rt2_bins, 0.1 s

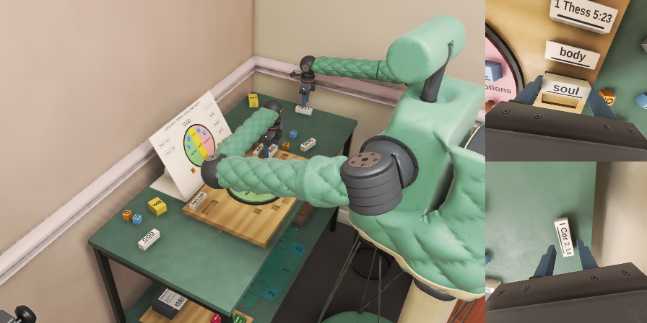R 792 -677 62, 0 0 -100, 29 -96 0, 40. L 701 -248 52, 0 0 -100, 15 -99 0, 82. Base. Camera -178 1064 1236, 49 -61 -62, -79 -62 0

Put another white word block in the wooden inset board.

0 128 129 129 128 128 128 161 128 129 128 128 128 128 86 128 128 128
